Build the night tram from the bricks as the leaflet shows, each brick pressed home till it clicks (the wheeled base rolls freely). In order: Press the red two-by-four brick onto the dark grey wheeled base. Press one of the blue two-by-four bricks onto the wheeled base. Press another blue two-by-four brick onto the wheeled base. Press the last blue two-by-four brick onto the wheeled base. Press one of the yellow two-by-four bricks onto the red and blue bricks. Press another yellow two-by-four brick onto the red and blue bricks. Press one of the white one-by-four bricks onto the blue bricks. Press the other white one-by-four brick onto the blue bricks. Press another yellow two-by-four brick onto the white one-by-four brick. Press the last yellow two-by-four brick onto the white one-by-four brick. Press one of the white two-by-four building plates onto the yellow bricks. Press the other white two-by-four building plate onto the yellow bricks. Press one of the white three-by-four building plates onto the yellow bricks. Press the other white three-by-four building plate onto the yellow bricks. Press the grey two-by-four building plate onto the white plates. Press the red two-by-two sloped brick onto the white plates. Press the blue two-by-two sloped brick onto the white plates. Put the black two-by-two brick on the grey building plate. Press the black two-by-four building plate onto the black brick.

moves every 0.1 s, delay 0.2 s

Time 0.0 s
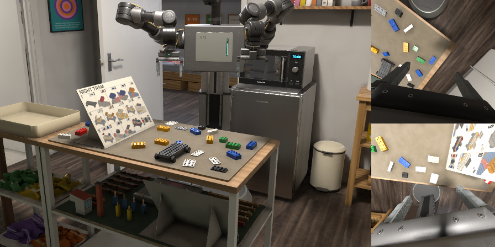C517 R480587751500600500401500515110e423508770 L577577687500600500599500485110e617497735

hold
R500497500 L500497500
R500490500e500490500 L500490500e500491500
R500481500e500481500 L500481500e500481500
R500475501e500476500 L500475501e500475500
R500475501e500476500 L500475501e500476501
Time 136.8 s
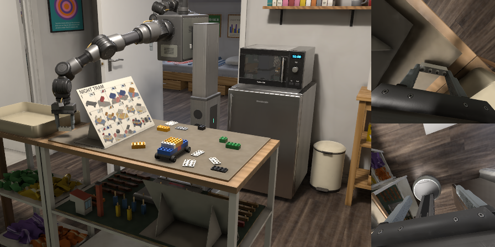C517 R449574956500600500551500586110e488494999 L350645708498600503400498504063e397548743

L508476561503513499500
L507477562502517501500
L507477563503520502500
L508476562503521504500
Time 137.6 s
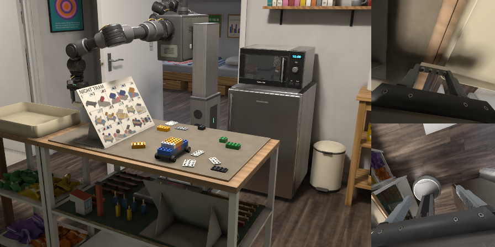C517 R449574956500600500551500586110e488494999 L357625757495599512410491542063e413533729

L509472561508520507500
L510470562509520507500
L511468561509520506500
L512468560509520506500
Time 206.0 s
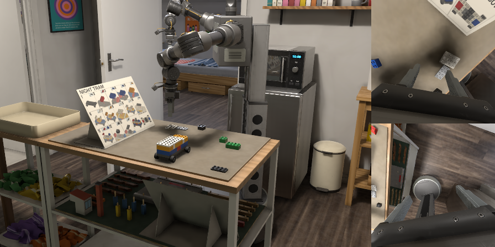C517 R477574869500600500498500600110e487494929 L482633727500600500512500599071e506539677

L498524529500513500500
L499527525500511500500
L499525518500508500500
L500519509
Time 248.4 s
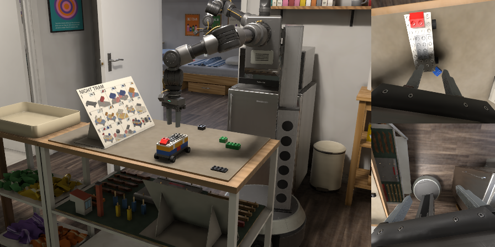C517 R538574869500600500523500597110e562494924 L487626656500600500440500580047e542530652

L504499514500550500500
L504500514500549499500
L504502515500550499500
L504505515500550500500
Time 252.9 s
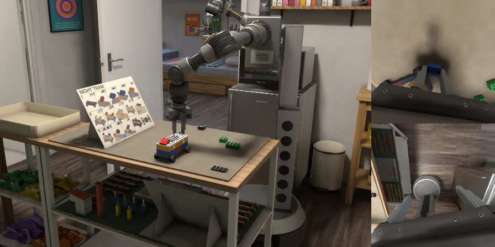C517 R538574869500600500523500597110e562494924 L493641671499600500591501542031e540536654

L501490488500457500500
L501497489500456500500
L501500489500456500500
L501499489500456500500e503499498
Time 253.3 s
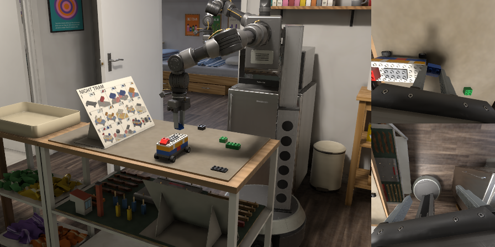C517 R538574869500600500523500597110e562494924 L493631667500600500557500582031e545534651

L502500488500456500500e504498498
L501500488500455500500
L501500488500455500500
L501500489500456500500
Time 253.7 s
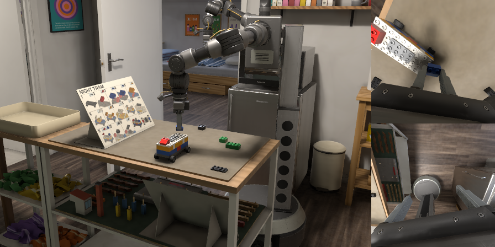C517 R538574869500600500523500597110e562494924 L494631662500600500498500600031e546534650

L501500490500459500500
L501500490500462500500
L501499492500468500500
L501500494500475500500
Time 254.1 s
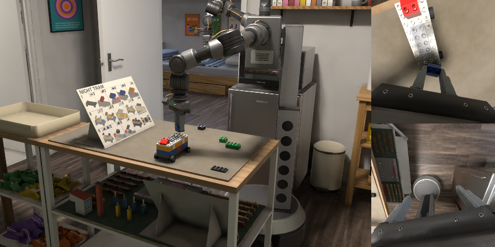C517 R538574869500600500523500597110e562494924 L494631657500600500441500581031e548535649

L500500496500483500500
L500500497500490500500
L500499499500495500500
hold
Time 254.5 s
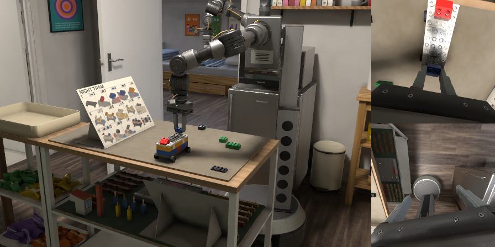C517 R538574869500600500523500597110e562494924 L494631655500600500416500554031e548535649

L500500500
hold
hold
hold
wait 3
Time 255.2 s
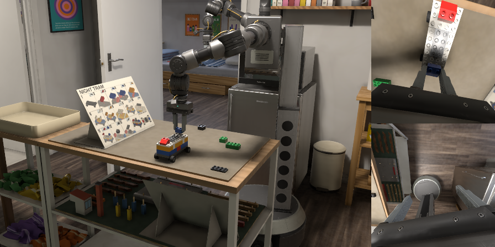C517 R538574869500600500523500597110e562494924 L494631654500600500414500550031e549535649

L501502500500499500500
L501505500
L500506500500499500500
L500506500
L499505500
L500504500
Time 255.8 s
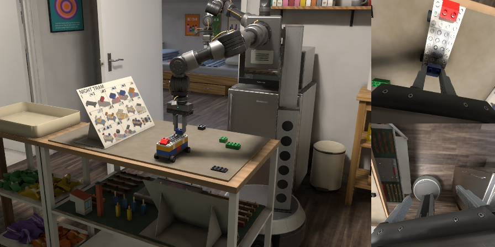C517 R538574869500600500523500597110e562494924 L494633654500600500413500549031e548536649

L502502500
L503501499
hold
L500502499
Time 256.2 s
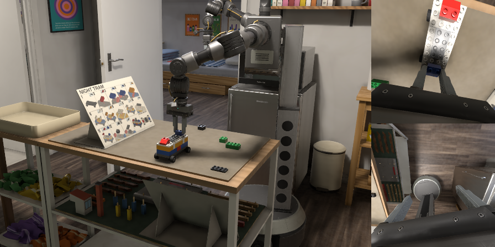C517 R538574869500600500523500597110e562494924 L494634654500600500413499549031e548536649

L499505500
L499508501
L499511500
L499512499
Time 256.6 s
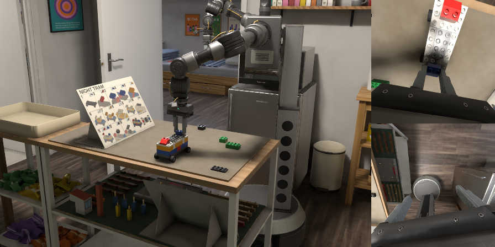C517 R538574869500600500523500597110e562494924 L494634654500600500413500549031e548536649

L498513499
L498511499
L499506499
L499502499
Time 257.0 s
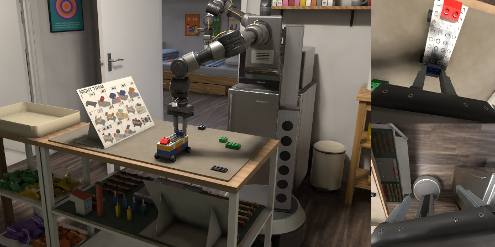C517 R538574870500600500523500597110e562494924 L495635654499600500413500549031e547536649

hold
L499501500
hold
hold
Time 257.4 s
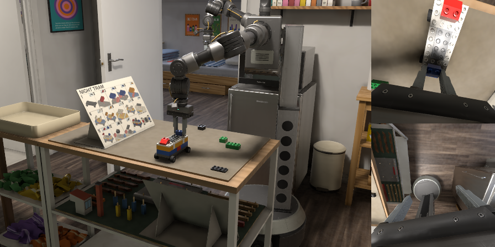C517 R538574869500600500523500597110e562494924 L494635654500600500413500549031e548536649

hold
hold
L500499500
L500498500
L499498501
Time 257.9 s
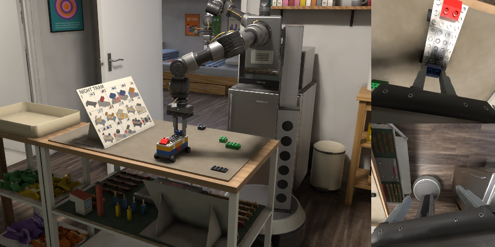C517 R538574869500600500523500597110e562494924 L494635654500600500413500549031e548536649

hold
L499501501
L500502501
L501502500
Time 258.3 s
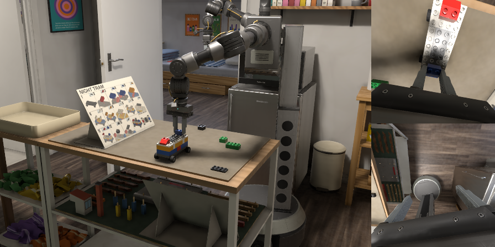C517 R538574869500600500523500597110e562494924 L494634654500600500413500549031e548536649

L503501499
hold
L500502500
L499504500
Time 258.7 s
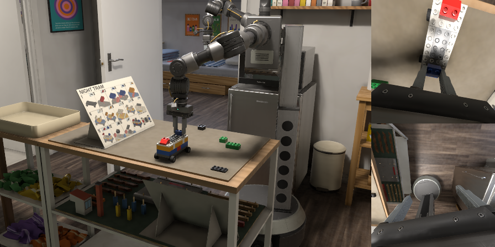C517 R538574869500600500523500597110e562494924 L494635654500600500413500549031e548536649

L499507500
L499509500
L499510500
hold
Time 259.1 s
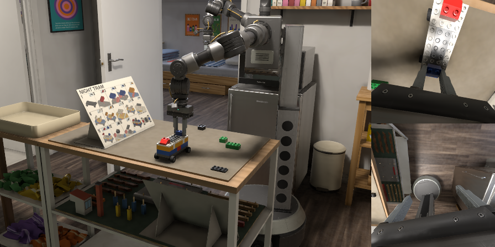C517 R538574869500600500523500597110e562494924 L494636654500600500413500549031e547537650

L499508500
L499504499
L499501499
L499500500
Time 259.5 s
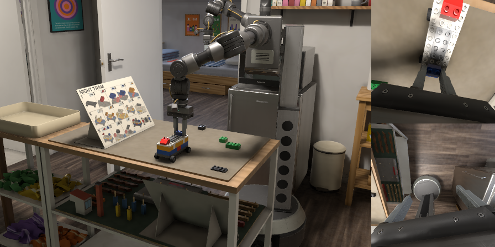C517 R538574869500600500523500597110e562494924 L494636654500600500413500549031e547537650

hold
hold
hold
hold
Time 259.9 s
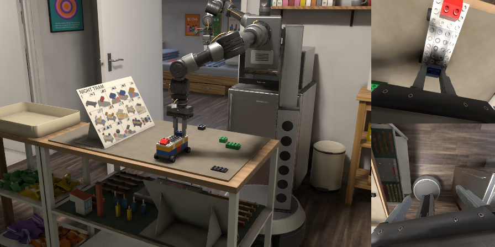C517 R538574869500600500523500597110e562494924 L494636654500600500413500549031e547537649

hold
L500500500500500500510
L500500500500500500509
hold
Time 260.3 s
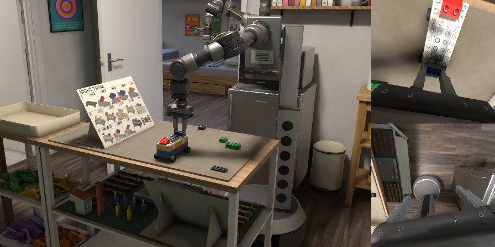C517 R538574869500600500523500597110e562494924 L494636654500600500413500549031e547537650

hold
hold
L500496500
L500492500
L500484500
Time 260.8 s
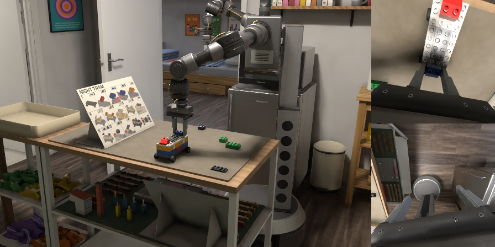C517 R538574869500600500523500597110e562494924 L494636654500600500413500549040e547537650

L500479501
L501480504500502500500
L503487508500505500507
L506494517500510500500
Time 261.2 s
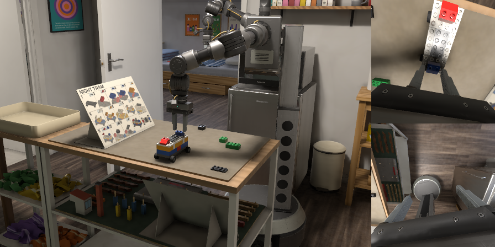C517 R538574869500600500523500597110e562494924 L494629654499600500413500549040e549535648

L509498526500515499500
L513500539500521499500e500497499
L516500548500527500500e498496500
L519500557500532500500
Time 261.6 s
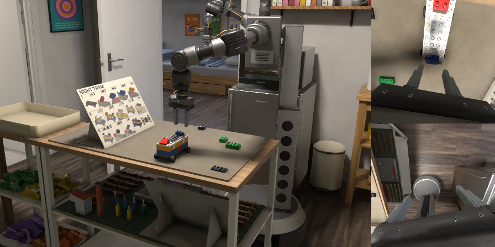C517 R538574869500600500523500597110e562494924 L496627661500600500420500560047e551534648

L521500562500535500500
L522500565501536499500
L522500565501537499500
L522501565501537500500e465500521
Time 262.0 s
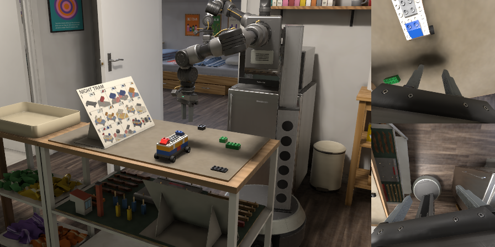C517 R538574869500600500523500597110e562494924 L504627682499600499452500588047e548534649

L522503565500536500500e457500528
L522510563500535500500e452505536
L521517561500534499500
L518526552501530499500
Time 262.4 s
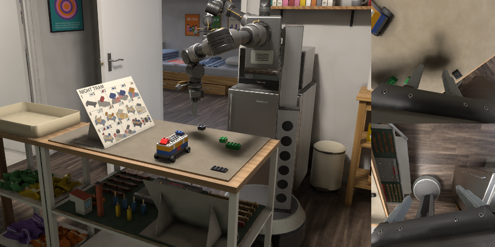C517 R538574869500600500523500597110e562494924 L513627708499600500501500600047e534534658

L515534544501525499500
L511535532501518500500
L508531522500512500500
L505523512500507500500
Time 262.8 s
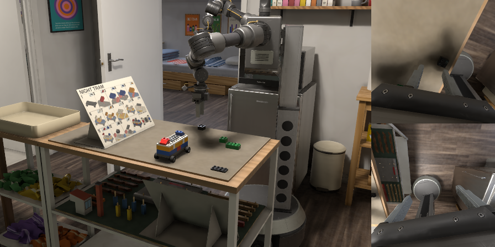C517 R538574869500600500523500597110e562494924 L521637730500600500543500590047e517542675

L502515505
L500507501
hold
hold
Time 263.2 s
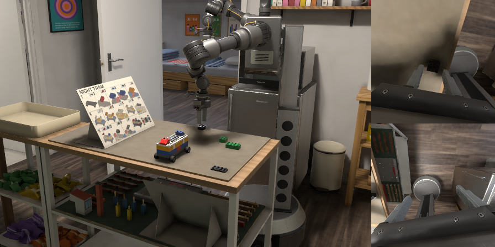C517 R538574869500600500523500597110e562494924 L523647736500600499553500585047e513550683

hold
hold
L500503500500501500500
L500506500500502500500
L501510500500502500500
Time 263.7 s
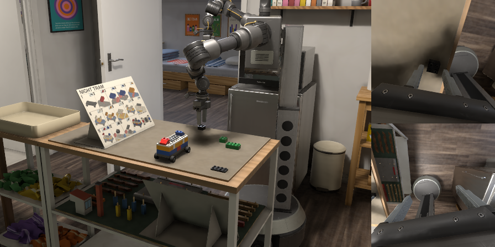C517 R538574869500600500523500597110e562494924 L523648736500600500553500585047e513550683

L501513500501502500500
L500513499
L500510499
L500505500
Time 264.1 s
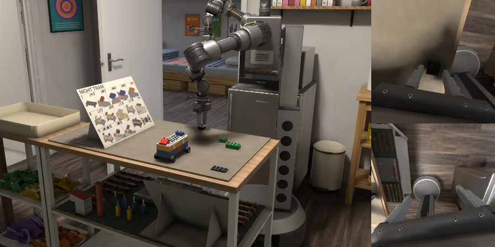C517 R538574869500600500523500597110e562494924 L523652736500600500555500583047e514553683

hold
hold
L500500500500500500474
hold
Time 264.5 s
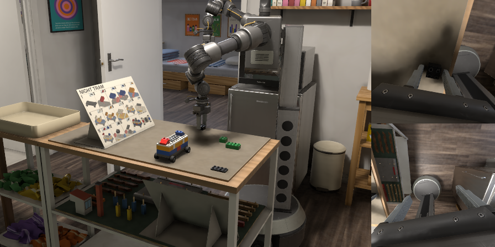C517 R538574869500600500523500597110e562494924 L523654736500600500556500583047e514555683

hold
hold
hold
hold
hold
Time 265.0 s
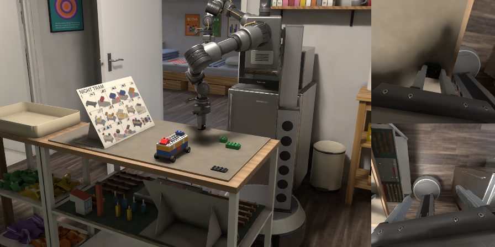C517 R538574869500600500523500597110e562494924 L523654736500600500556499583031e514555683

hold
L500495499
L499488497500498500500
L497475491500495500500e502479490
L494465484499492500500e505471483
L490455473499487500500e515464471
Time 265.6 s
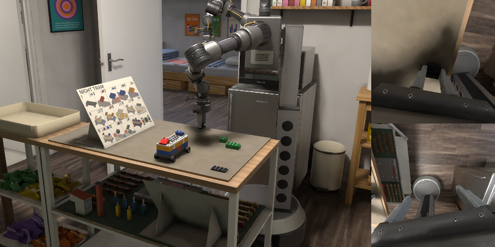C517 R538574869500600500523500597110e562494924 L523651735500600501554499584031e514553682

L487452464500483500500e527463462
L484457454500478500500e538468456
L482467447500474500500e544476458
L479479442500471500500
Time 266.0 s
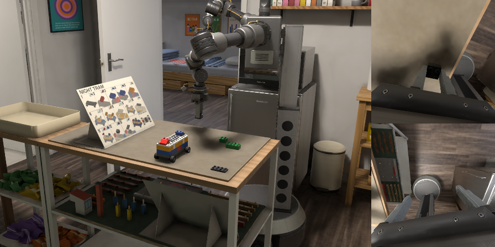C517 R538574869500600500523500597110e562494924 L518633723500600501537500593031e520540671

L478489441500471500500
L478496441499471500500
L478499441499471500500
L478500441499471500500
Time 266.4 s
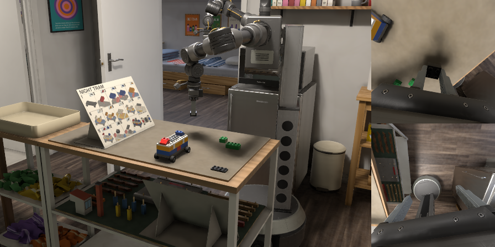C517 R538574869500600500523500597110e562494924 L510626700500600501498499600031e538533655

L478500440500471500500
L478500440500471500500
L478500440499471500500
L478500442499472500500
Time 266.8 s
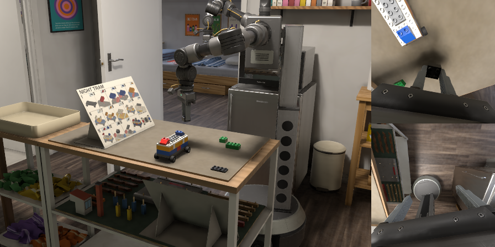C517 R538574869500600500523500597110e562494924 L500625677500600501459499591031e548533649

L479500444499473500500
L482500451499476501500
L484500458498479501500e487498506
L487500468499484500500
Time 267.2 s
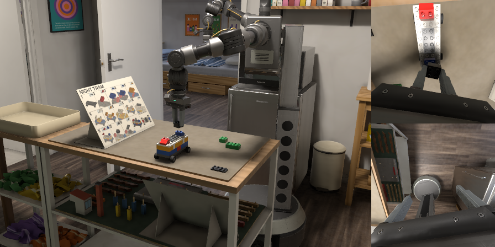C517 R538574869500600500523500597110e562494924 L492626654500600501427500568031e548534649

L490501477499489500500
L494505487499494500500
L497506495499497500500
L499505498
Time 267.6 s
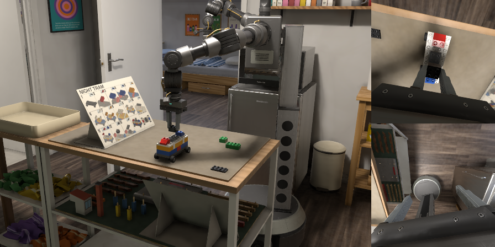C517 R538574869500600500523500597110e562494924 L487626641500600500414500551031e542534652

L500503499
hold
hold
L500500501
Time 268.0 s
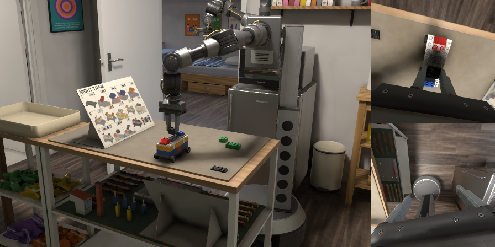C517 R538574869500600500523500597110e562494924 L486628641500600500414500550031e541535653

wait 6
L500504501
L500508502500499500500
L500510501
L500509501
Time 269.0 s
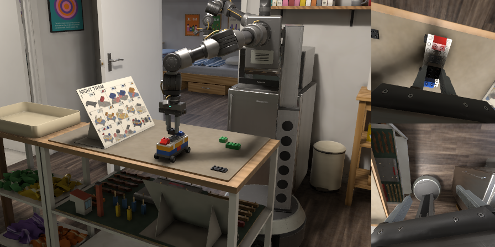C517 R538574869500600500523500597110e562494924 L487629641500600500414500550031e541535653

L500507501
L499505500
L501502499
L503502499
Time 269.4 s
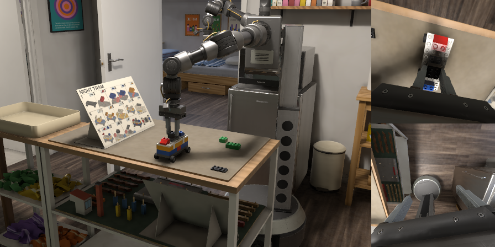C517 R538574869500600500523500597110e562494924 L486632641500600500413500550031e540536654

hold
L501502499
L500505500
L500508500
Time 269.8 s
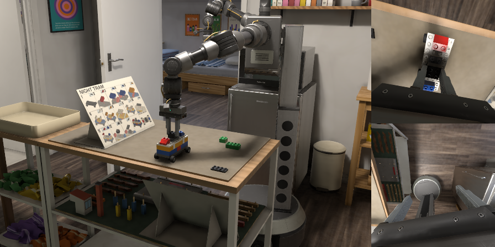C517 R538574869500600500523500597110e562494924 L487632641499600500413500550031e541536653

L500511500
L499512499
L499513498
L499512498
